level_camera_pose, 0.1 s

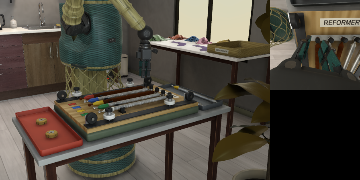R 53 403 1636, -1 100 0, 25 0 -97, 34. Base. Camera 556, 0 29 96, 100 1 0
R513601659499600500525500403034 B500500500

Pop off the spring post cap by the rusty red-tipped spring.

R516601658500600500540500408035
